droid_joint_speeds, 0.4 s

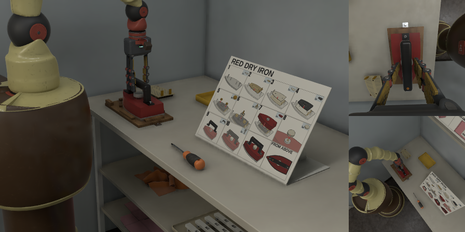R joints 1 2 40 111 0 27 -81, 450 -7 119, 0 0 -100, -99 16 0, 44. Torso joints 252. Base. Camera -667 -1412 701, 63 68 -37, 74 -68 1

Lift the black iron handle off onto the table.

[0.00, 0.00, 0.00, 0.00, -0.01, 0.01, 0.01, 0.97, 0.000, 0.000, 0.000, 0.000]
